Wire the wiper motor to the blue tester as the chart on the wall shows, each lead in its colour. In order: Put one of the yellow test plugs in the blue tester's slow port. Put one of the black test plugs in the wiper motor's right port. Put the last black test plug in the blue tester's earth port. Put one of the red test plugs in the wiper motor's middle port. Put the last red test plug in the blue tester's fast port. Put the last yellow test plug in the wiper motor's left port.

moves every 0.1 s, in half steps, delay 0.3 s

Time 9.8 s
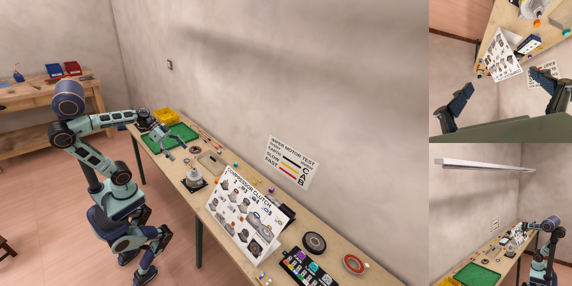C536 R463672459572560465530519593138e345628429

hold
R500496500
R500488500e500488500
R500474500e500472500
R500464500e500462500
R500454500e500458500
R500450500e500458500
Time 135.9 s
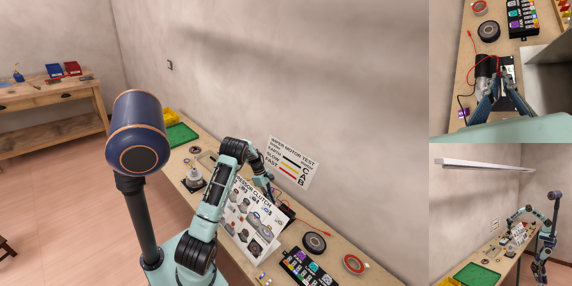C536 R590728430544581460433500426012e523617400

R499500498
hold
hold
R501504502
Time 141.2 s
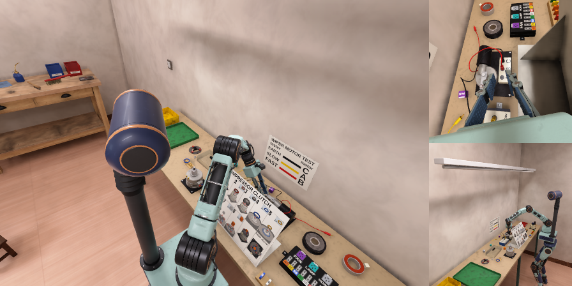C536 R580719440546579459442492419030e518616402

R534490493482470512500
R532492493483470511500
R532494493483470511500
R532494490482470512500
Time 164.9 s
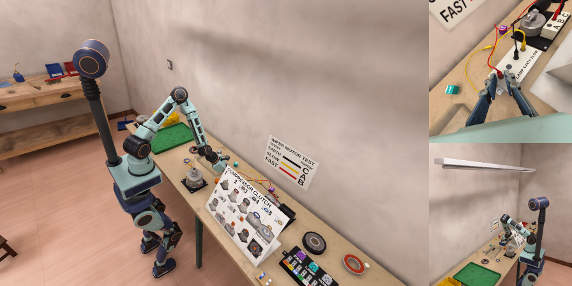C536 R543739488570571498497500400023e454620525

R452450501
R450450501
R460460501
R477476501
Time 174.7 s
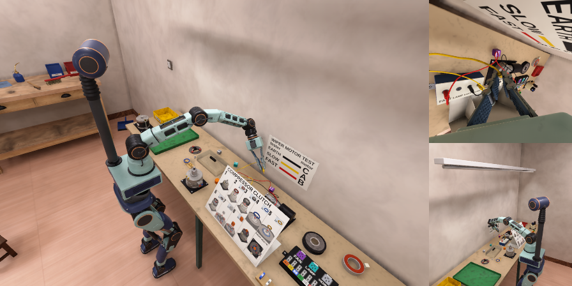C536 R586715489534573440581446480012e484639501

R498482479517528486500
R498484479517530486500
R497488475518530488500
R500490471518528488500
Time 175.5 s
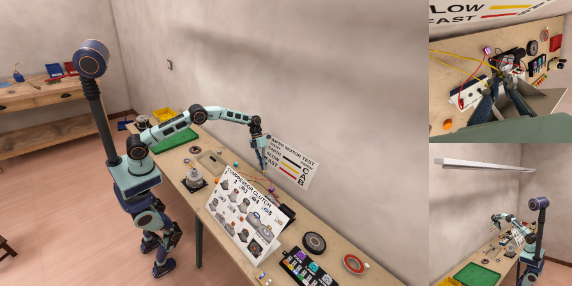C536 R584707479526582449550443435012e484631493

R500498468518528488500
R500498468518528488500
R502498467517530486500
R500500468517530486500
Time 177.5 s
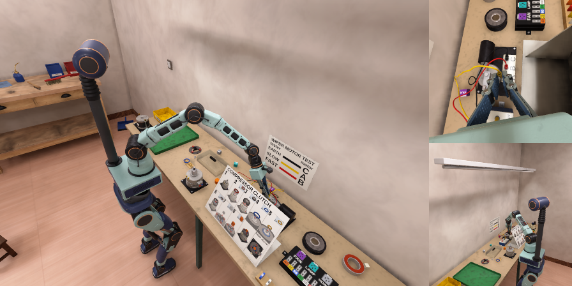C536 R584723440539586467444494418012e482620475

R498508501499500498500
hold
R500500500
hold
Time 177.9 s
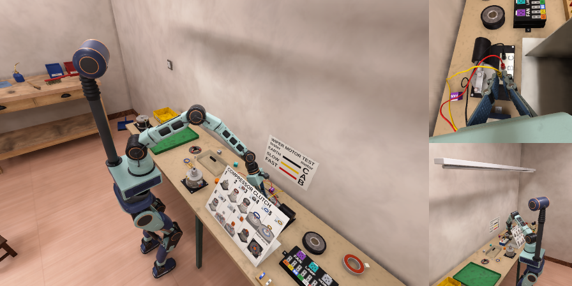C536 R583732437542584465443495418012e484623477

hold
hold
R501498497
hold
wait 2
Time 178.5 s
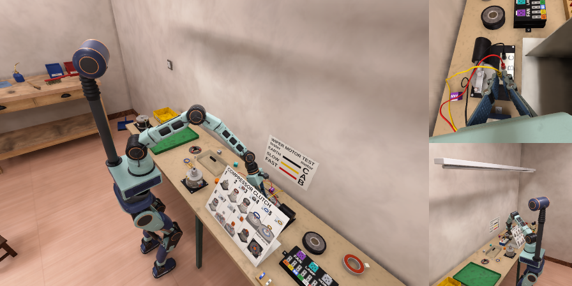C536 R583732437543583465443495418012e484623478

R497506502
R492512503
R494514502
R497514499
R500514500
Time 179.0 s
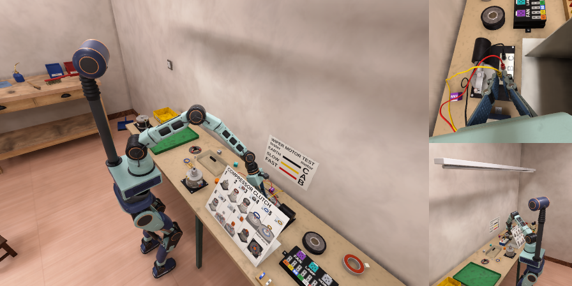C536 R582733437543583465443495418012e484623478

R500512500
R500512500
R500514500
hold
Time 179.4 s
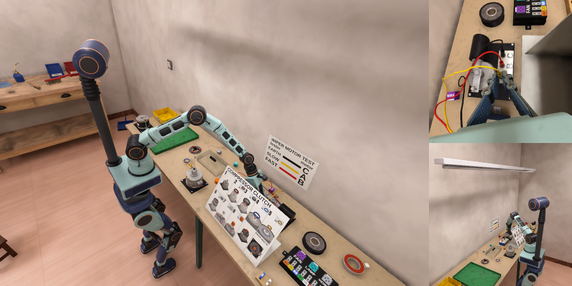C536 R582735437543583465443495418012e484624479

R498506501
hold
hold
R498514501
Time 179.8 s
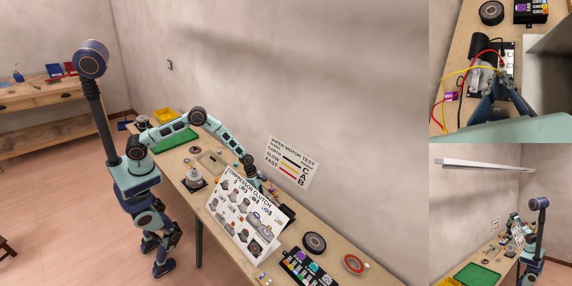C536 R582738437543583465443495418012e485626479

R498522501
R498526501
R498528501
R498536501
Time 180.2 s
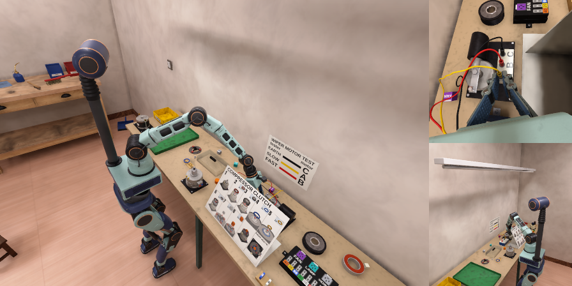C536 R582739437543583465443495418012e485626479

R498536501
hold
R498536501
hold
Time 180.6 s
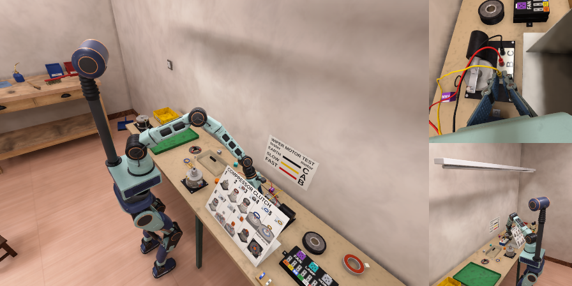C536 R582740437545582464443495418012e486628480

hold
R498526501
R498516501
R498506501
R498496501
hold
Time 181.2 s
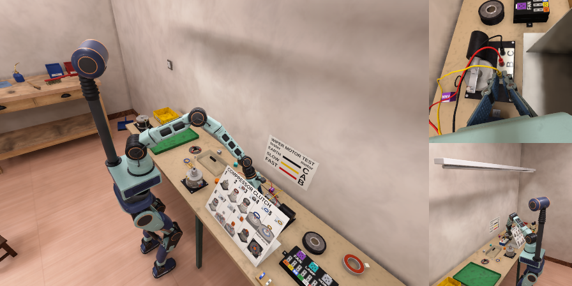C536 R582740437545582464443495418012e486628481

R498496501
hold
hold
R498496501500500500512
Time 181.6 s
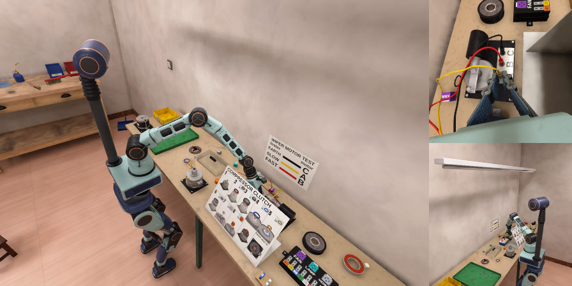C536 R582740437543583465443495418012e486627479

hold
hold
hold
hold
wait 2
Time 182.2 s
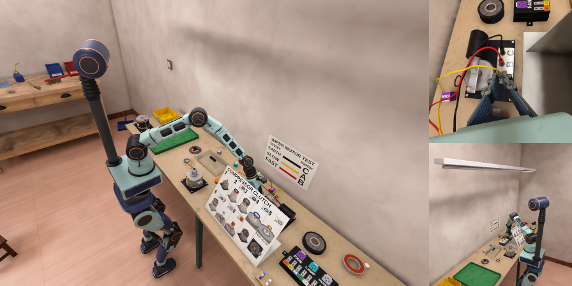C536 R582740437543583465443495418012e486627479

hold
R496490505
R488476511
R480460516500500500507
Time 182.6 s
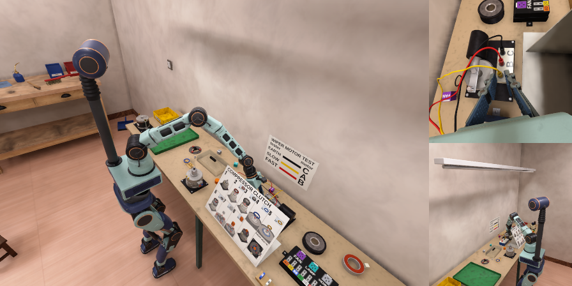C536 R582740437543583465443495418024e485627479

R475452520
R474442522
R470430528
R471416525499500503540
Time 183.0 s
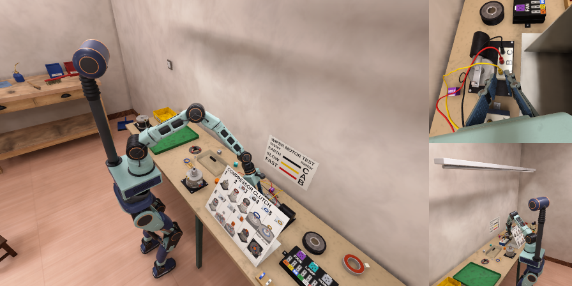C536 R578733440543583465443495418026e482622481

R478406517499502503540
R487402509500502500540
R493400505500500500540e456452479
R496410505501500502529
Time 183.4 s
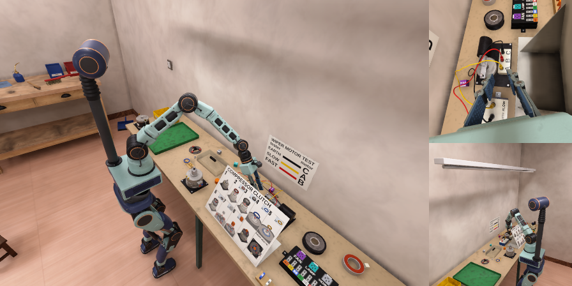C536 R572717445543583465443495418042e473610484

R498430501
R499456503
R500482500
hold
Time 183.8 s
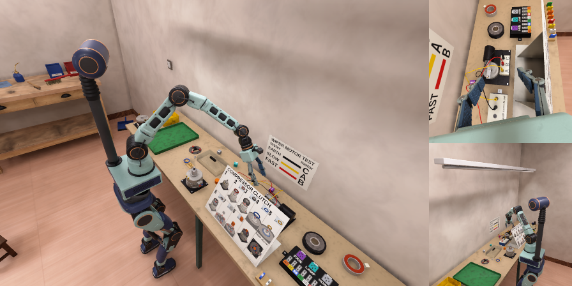C536 R570696446543583465443495418091e463600481

hold
hold
hold
hold
R501500502
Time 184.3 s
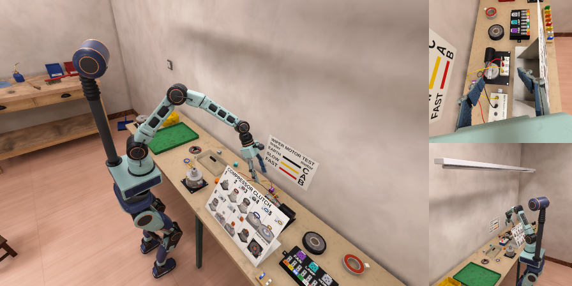C536 R570692446542584465443495418091e461598480

hold
hold
hold
hold
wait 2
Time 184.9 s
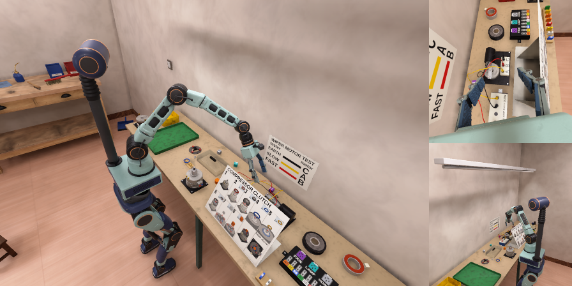C536 R570692447542584465443495418091e461598480

hold
hold
hold
hold
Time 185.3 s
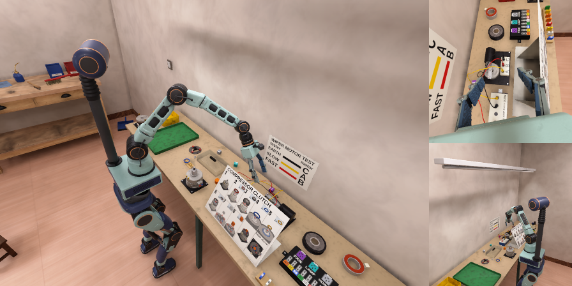C536 R570692447542584465443495418091e461598480

hold
hold
hold
hold
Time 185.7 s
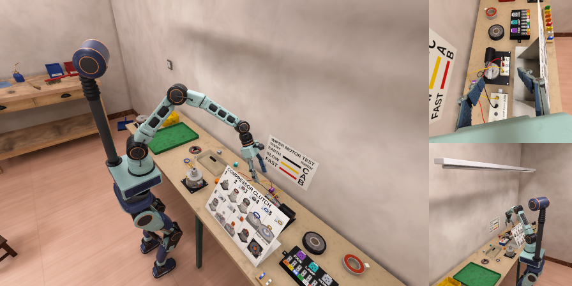C536 R570692447542584465443495418091e461598480

done
